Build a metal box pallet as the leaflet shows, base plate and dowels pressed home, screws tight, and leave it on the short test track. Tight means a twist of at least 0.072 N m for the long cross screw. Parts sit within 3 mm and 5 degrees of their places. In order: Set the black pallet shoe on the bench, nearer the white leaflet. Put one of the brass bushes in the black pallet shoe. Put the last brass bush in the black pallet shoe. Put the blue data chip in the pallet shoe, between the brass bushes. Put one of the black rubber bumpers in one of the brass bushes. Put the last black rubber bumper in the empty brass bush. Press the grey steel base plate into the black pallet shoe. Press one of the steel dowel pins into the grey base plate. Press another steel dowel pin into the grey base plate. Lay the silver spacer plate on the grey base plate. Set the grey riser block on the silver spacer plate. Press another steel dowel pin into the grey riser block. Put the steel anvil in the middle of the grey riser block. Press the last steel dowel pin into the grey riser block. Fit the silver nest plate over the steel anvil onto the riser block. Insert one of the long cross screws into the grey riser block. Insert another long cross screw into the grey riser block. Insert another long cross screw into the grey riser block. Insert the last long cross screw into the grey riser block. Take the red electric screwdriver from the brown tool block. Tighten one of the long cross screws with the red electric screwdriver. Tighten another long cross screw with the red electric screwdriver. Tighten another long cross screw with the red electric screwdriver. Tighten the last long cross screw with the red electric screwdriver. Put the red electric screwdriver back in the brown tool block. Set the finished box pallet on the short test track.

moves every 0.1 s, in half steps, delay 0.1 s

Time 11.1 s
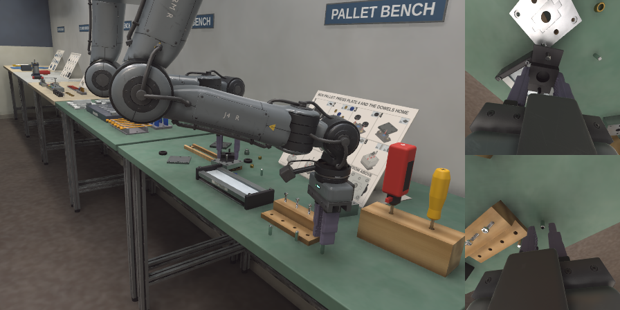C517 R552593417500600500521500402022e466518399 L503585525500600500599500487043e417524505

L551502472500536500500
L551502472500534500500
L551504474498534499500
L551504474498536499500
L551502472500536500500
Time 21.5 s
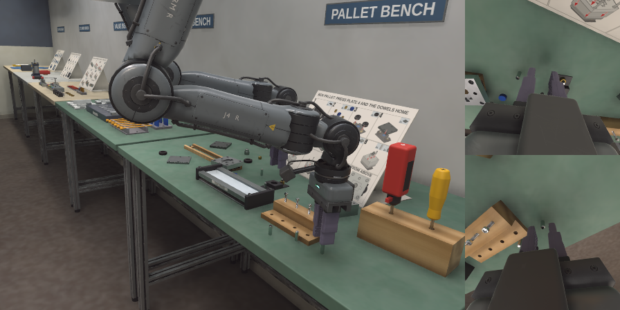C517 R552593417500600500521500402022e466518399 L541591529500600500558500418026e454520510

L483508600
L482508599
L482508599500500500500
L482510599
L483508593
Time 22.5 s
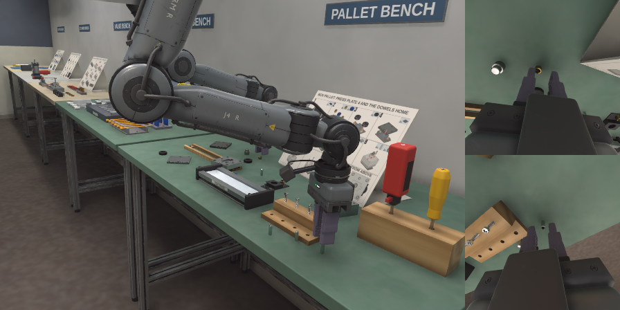C517 R552593417500600500521500402022e466518399 L532595577500600500557500418026e460514529

hold
hold
hold
hold
L500514500
L497526501
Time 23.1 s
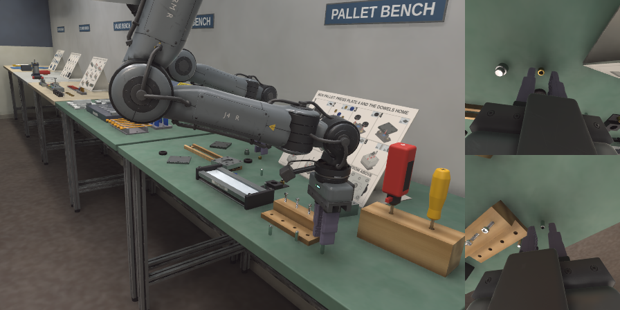C517 R552593417500600500521500402022e466518399 L532595578500600500557500418026e460514530

L497526501
L499522502
L499514502
hold
hold
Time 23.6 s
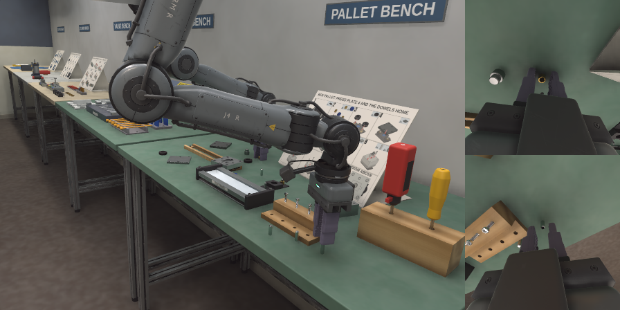C517 R552593417500600500521500402022e466518399 L532601578500600500557500418026e462513531

L500500500500500500474
hold
hold
hold
hold
hold
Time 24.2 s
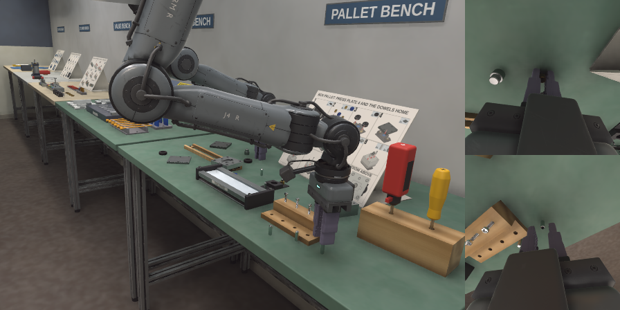C517 R552593417500600500521500402022e466518399 L532601578500600500557500418012e462513531

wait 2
L500480500
L500460493
L501460467
L499470437
L498482414
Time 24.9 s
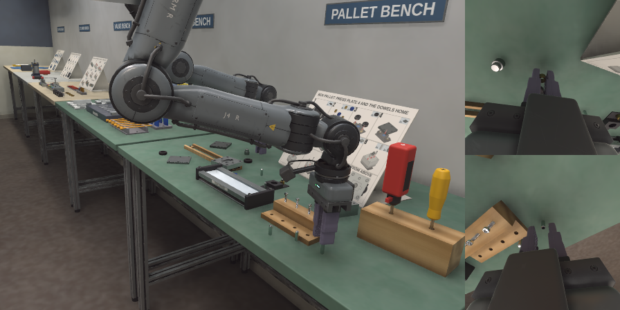C517 R552593417500600500521500402022e466518399 L532594576500600500557500418012e459516528

L497494404
L498498400
L499498398
L498498400
L497498401
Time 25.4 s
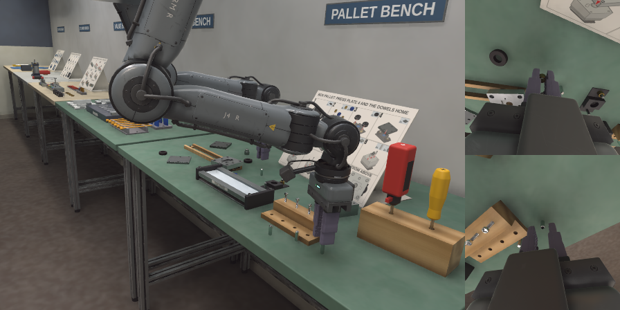C517 R552593417500600500521500402022e466518399 L531592546500600501557501418012e449521515

L497498401
L498498402
L500498403
L498498402
L498498410
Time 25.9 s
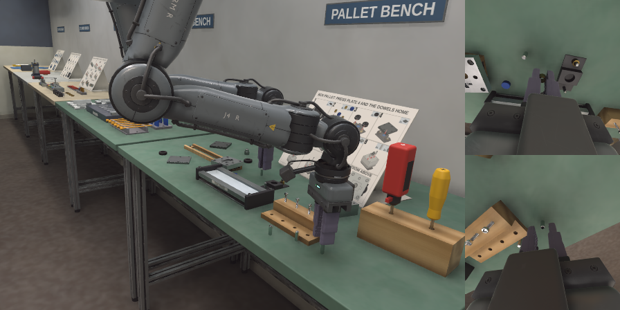C517 R552593417500600500521500402022e466518399 L531591519500600501557501418012e442523507

L497502418
L500510447
L500518471
L501514488
hold
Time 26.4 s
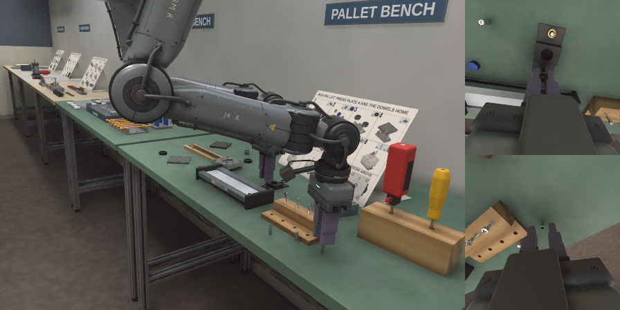C517 R552593417500600500521500402022e466518399 L530593503500600500557500418012e441523504

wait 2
L500502500
L499506497
L499510497
L500514500
L500518500
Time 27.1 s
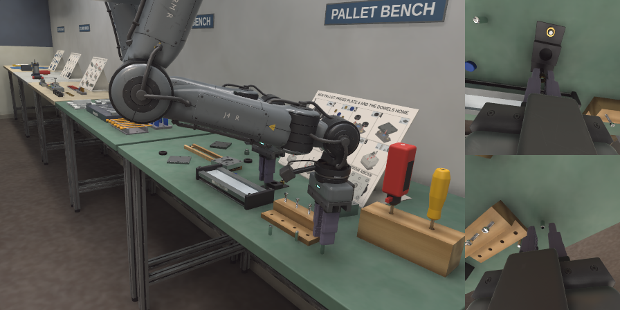C517 R552593417500600500521500402022e466518399 L530595503500600500557500418012e442523503

L500518500e502500504
L500518500e501500506
L501518503500500500510
L500512500498500499509
hold
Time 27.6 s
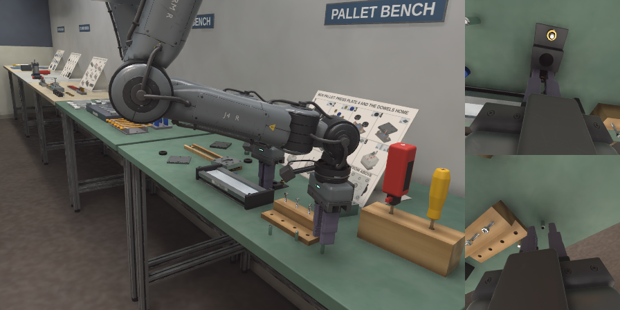C517 R552593417500600500521500402022e466518399 L530600503500600500557501418012e443523504

L498500499500500500500
L500500500
hold
hold
L499478502
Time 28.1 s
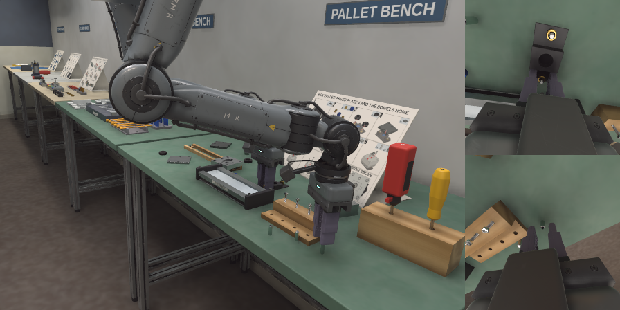C517 R552593417500600500521500402022e466518399 L530600503500600500557500418021e442523504

L497458505500502500513
L486460517500512500500
L474472528500522500500
L461486539500530500500
L460496545500536500500
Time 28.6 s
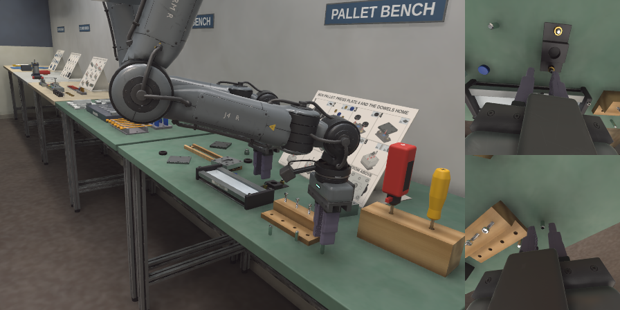C517 R552593417500600500521500402022e466518399 L527592506500600500550500413029e437524505

L457500549500538500500
L457498549500536500500
L456500547502536501500
L457500546502536501500
L461500544499534502500
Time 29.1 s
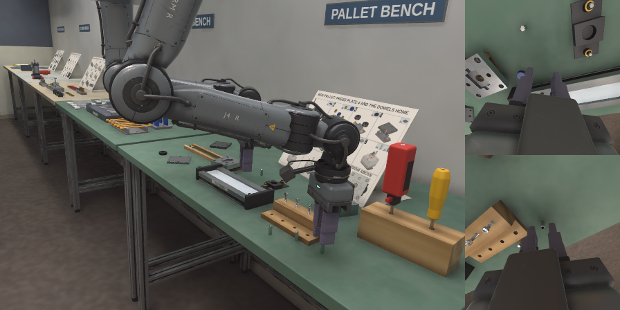C517 R552593417500600500521500402022e466518399 L514591520500600500513500401034e427525506

L466502540499530502500
L476512525500520500500
L488518514500510500500
L496514507
hold
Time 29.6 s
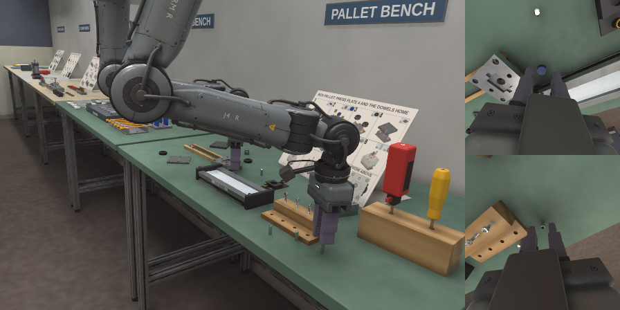C517 R552593417500600500521500402022e466518399 L507594528500600500493500400034e422525505

hold
hold
hold
L506504499
L508510498
L506516499
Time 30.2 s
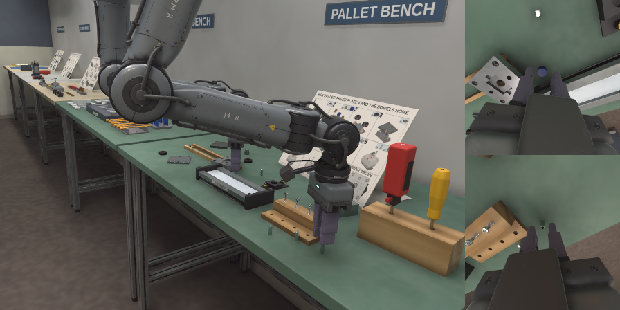C517 R552593417500600500521500402022e466518399 L508595528500600500493500400034e422525506

L503522499
L500522500
L500518500
L500510500
hold
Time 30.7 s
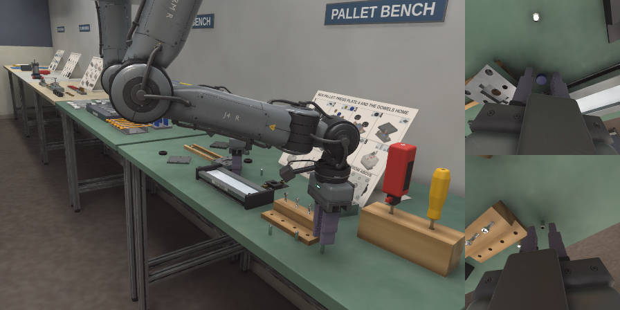C517 R552593417500600500521500402022e466518399 L509600528500600500493500400034e424525508

hold
L500500500501500498466
hold
hold
hold
hold
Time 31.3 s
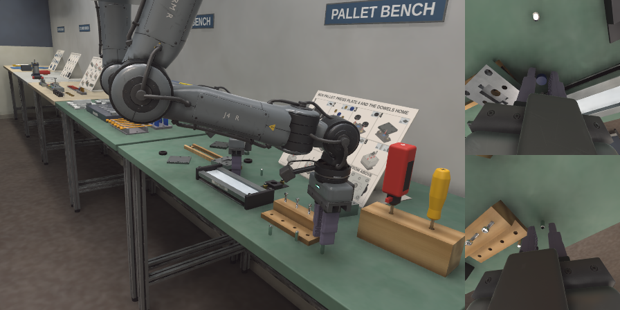C517 R552593417500600500521500402022e466518399 L509600528501600500493500400025e423525508

hold
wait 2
L509486494500498500500
L522474486500492500500
L546476471499482502500
L568482457499474502500
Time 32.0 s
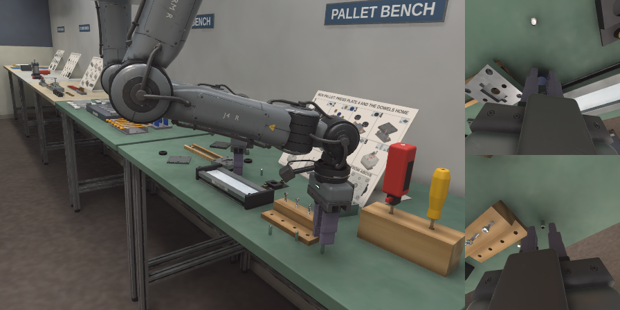C517 R552593417500600500521500402022e466518399 L511597526501600500496500400018e424525508

L582484447502468501500
L583484445501468498500
L578484449500470500500
L569488455500472500500
L547502469500480500500
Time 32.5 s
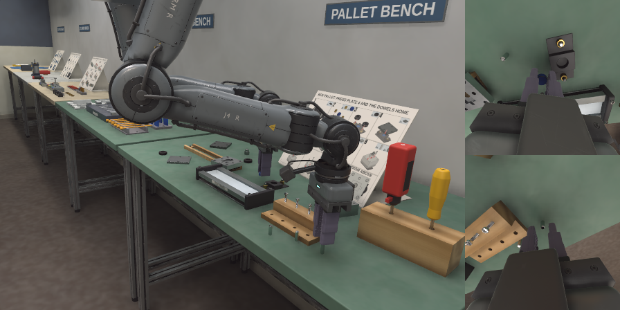C517 R552593417500600500521500402022e466518399 L532593513500600500524500403018e443523507

L523516484498490499500
L507514493
hold
hold
hold
